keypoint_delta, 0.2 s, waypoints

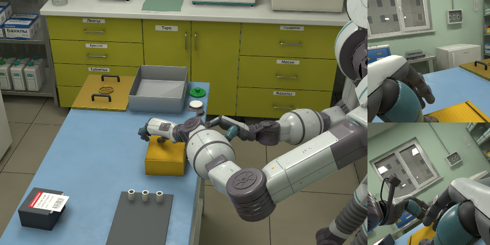R 85 1135 1609, -78 23 -58, -62 -39 68, 25, tips 21 35 153, 30 80 155, 5 81 154. L -119 1149 1647, -26 81 53, 92 38 -12, 25, tips 21 -35 153, 30 -80 155, 6 -81 155. Base. Camera 1247, 0 55 84, 100 0 0

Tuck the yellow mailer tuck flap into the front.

R499501501503502497497499503t500500500m500500500 L498500501504503499493497501t495506500i500496500m500496500 B500500500
